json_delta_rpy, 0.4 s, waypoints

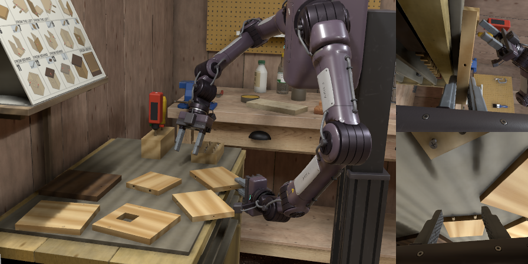R 426 -144 83, 24 45 -86, -89 46 0, 60. L 252 -7 20, 49 -87 0, 0 0 100, 16. Base. Camera 293 1543 595, 6 -96 -26, -100 -6 2

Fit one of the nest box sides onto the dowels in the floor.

{"right": {"position": {"x": -0.2, "y": 0.0, "z": 0.2}}, "left": {"position": {"x": 0.1, "y": 0.3, "z": 10.5}, "rotation": {"roll": -0.3, "pitch": -0.2, "yaw": -0.4}, "grip": 0.00}}
